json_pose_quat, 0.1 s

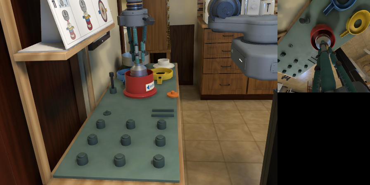R 523 -101 163, 0 0 -100, 1 -100 0, 29. Camera 374 932 434, 14 -92 -38, -99 -12 -6
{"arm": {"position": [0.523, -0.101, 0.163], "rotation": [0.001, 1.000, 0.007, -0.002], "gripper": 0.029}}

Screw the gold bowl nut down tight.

{"arm": {"position": [0.522, -0.102, 0.163], "rotation": [0.005, 0.977, -0.213, -0.002], "gripper": 0.018}}
